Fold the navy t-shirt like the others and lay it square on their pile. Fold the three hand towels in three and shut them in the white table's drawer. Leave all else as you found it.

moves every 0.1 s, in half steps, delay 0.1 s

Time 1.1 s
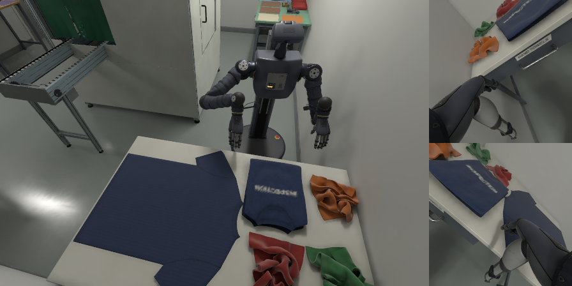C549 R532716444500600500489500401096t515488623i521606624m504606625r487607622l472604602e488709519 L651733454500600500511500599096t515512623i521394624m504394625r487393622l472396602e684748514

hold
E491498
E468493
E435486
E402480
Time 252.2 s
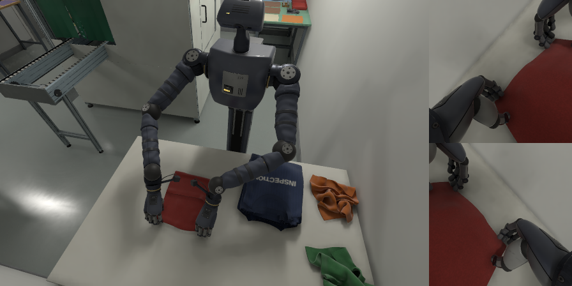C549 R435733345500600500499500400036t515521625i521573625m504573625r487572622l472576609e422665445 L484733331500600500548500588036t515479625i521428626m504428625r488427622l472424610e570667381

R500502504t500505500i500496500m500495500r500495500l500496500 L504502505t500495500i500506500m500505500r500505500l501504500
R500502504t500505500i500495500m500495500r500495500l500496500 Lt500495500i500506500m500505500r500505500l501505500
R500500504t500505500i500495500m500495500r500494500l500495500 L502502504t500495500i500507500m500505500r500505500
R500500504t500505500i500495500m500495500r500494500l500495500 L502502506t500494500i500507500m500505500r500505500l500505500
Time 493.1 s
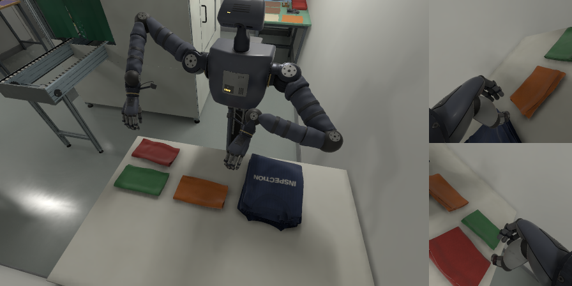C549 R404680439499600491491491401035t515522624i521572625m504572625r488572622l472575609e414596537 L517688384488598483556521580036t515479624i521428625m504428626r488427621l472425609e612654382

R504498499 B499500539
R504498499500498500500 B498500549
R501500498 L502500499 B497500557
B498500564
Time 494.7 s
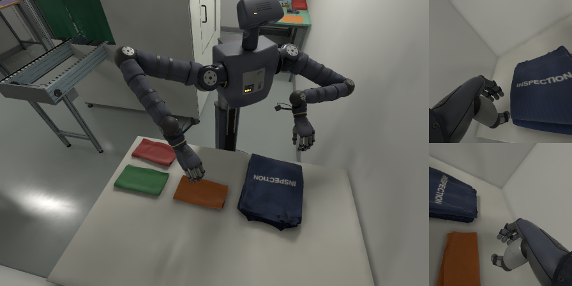C549 R481680365506600494565492424035t515522624i521572625m504572625r488572622l472575609e416596442 L599688407504598480482521596036t515479624i521428625m504428626r488427621l472425609e666654472

L498500499 B498500548
B498500539
B499500529
R497500501 L498498499 B499500519
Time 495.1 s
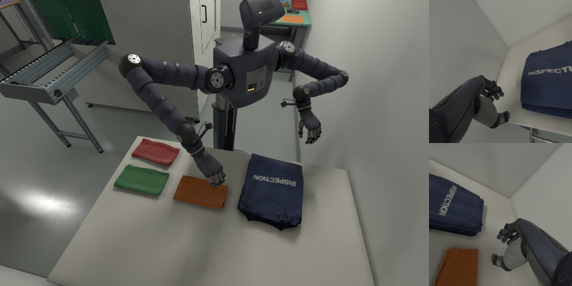C549 R498680359506600494574492434035t515522624i521572625m504572625r488572622l472575609e424596426 L610688417506598480470521593036t515479624i521428625m504428626r488427621l472425609e668654492

B500500509
R497500501 L498500499 B497500507
L498500499 B490500516
B482499531
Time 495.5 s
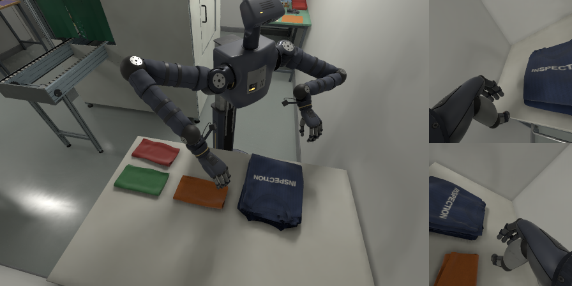C549 R502680358507600495577492436035t515522624i521572625m504572625r488572622l472575609e427596422 L612688420507598481467520592036t515479624i521428625m504428626r488427621l472425609e667654497

R501496506 B474499546
L501498508 B468498557
B463498566
B459497572
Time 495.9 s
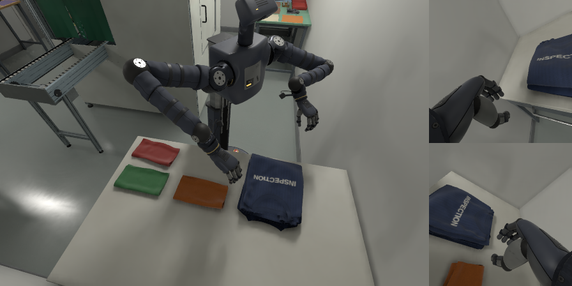C549 R515680365507600496585491448035t515522624i521572625m504572625r488572622l472575609e430596417 L615688441510598482454521586036t515479624i521428625m504428626r488427621l472425609e660654521

R500500500 B457497575
B457497575
L498498501 B459497571
B462498565
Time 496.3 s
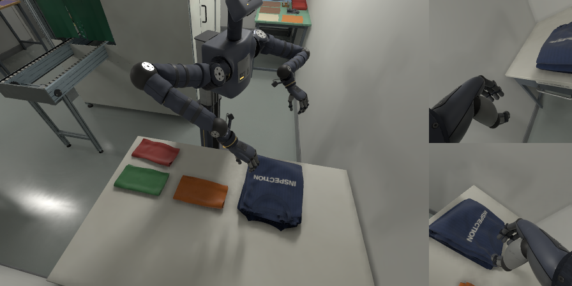C549 R533679377508600497594491468035t515522624i521572625m504572625r488572622l472575609e439596410 L613688474513598484436521574036t515479624i521428625m504428626r488427621l472425609e640654562

B467498556
R500502496 B474499546
B481499533
R501502497 L503502496 B489499518
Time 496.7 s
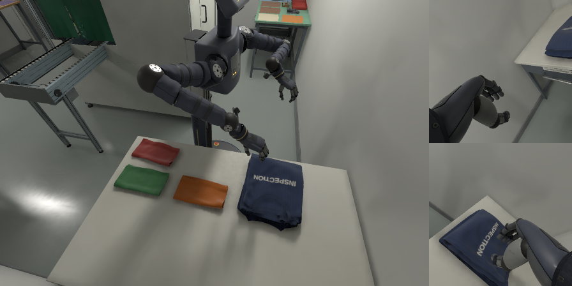C549 R543679389509600498598491483035t515522624i521572625m504572625r488572622l472575609e446596406 L607688497516598486425521563036t515479624i521428625m504428626r488427621l472425609e618654590

R501502497
L502502495
R501502497
hold
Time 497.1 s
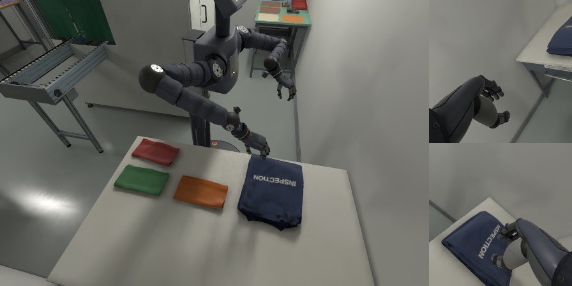C549 R544680390508600499598491485035t515522624i521572625m504572625r488572622l472575609e447596405 L606688499516598487424521562036t515479624i521428625m504428626r488427621l472425609e613654594

hold
B500500500
R500508500e500508500 L500508500e500508500
R502522499e500522500 L502522499e500522500
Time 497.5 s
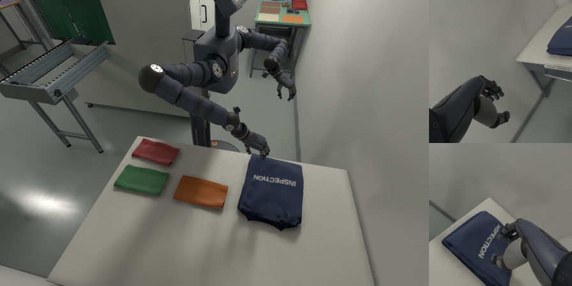C549 R543680390509600499598491485035t515522624i521572625m504572625r488572622l472575609e447596405 L606688499516598487424521562036t515479624i521428625m504428626r488427621l472425609e613654594

R500538500e500538500 L500538500e500538500
R500548500e502544499 L500548500e498546501
R500554500e505546496 L498554501e496550502
R500548500e503544497 L500548500e498546501
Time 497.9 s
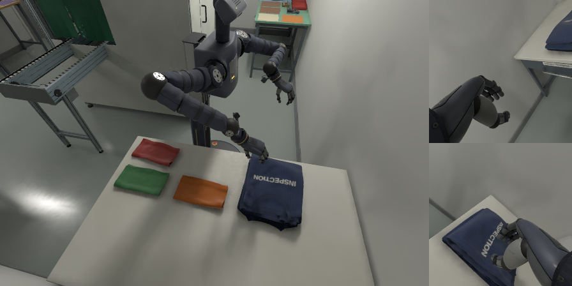C549 R543689390508600499598491485035t515522624i521572625m504572625r488572622l472575609e447603405 L606697499516598487424521562036t515479624i521428625m504428626r488427621l472425609e613661594

R500544500e502542499 L500544500e498542501
R500538500e500540500 L500540500e500540500
R500538500e500538500 L500538500e500538500
R500536500e500538500 L500538500e500538500
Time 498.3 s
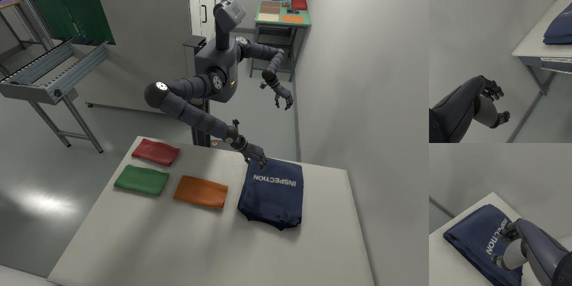C549 R544697390508600499598491485035t515522624i521572625m504572625r488572622l472575609e447612405 L606705499516598487424521562036t515479624i521428625m504428626r488427621l472425609e613671594

R500536500e500538500 L500536500e500538500
R500528500e495536504 L500528500e502534499
R500514500e494526507 L500514500e504520498
hold
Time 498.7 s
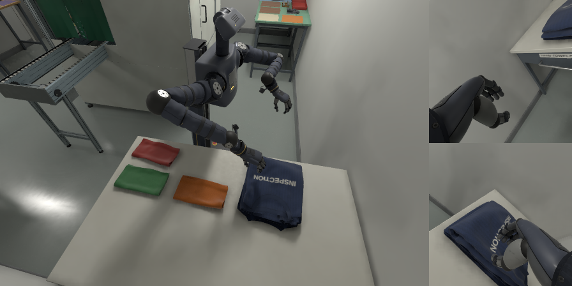C549 R544705390508600499598491485035t515522624i521572625m504572625r488572622l472575609e447620405 L606713499516598487424521562036t515479624i521428625m504428626r488427621l472425609e613678594

hold
hold
hold
hold
L501500497
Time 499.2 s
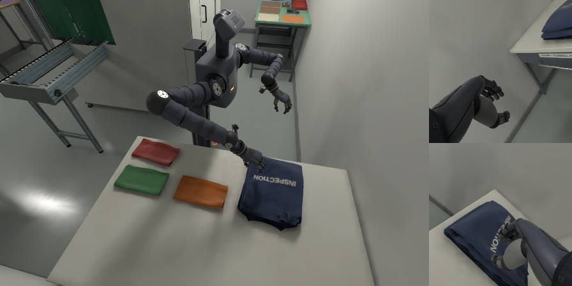C549 R544705390509600499598491485035t515522624i521572625m504572625r488572622l472575609e446621405 L606713499516598487424521562036t515479624i521428625m504428626r488427621l472425609e613679594

L501500488496502500500
L507498475491504500500
L511498460485506500500
L516498447479510498500e491526491
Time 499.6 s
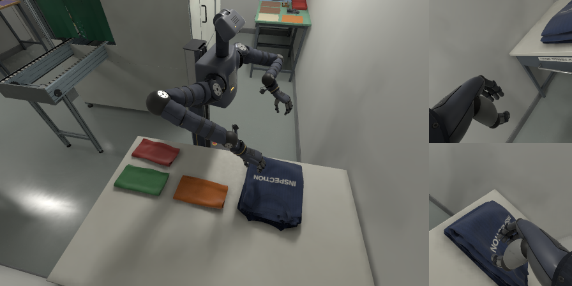C549 R544705390509600499598491485035t515522624i521572625m504572625r488572622l472575609e447621405 L607713495516597482425523562036t515479624i521428625m504428626r488427621l472425609e613680593

L518496437477512497500e490532487
L521494429473514494500e491534484
L524492421470516491500e489536481
L526494421467516490500e485542480
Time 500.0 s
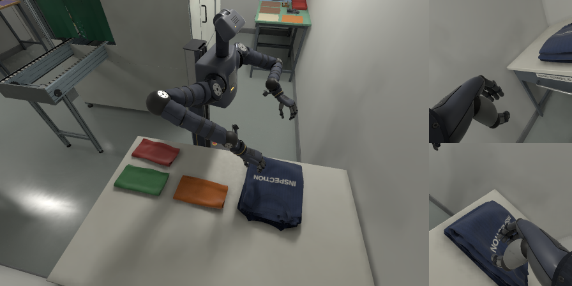C549 R544705390508600499598491485035t515522624i521572625m504572625r488572622l472575609e447621405 L611712480516592464432536564036t515479624i521428625m504428626r488427621l472425609e612685590

L526494421467518489500e480546480
L526496425466520487500e476552480
L524502430467522484500e471554480
L520510436470524482500e467556480
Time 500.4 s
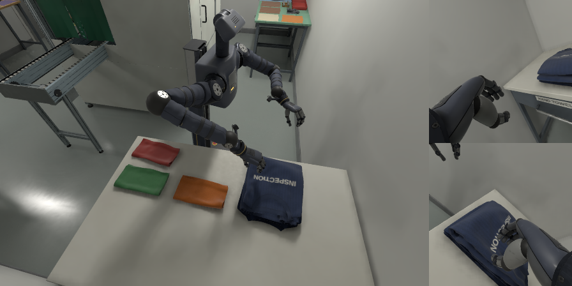C549 R544705390508600499598491485035t515522624i521572625m504572625r488572622l472575609e446621405 L617710463517580442445556561036t515479624i521428625m504428626r488427621l472425609e608695586

L515518445474524481500e464556479
L508530455476524480500
L500540465480524478500
L491552474484524479500
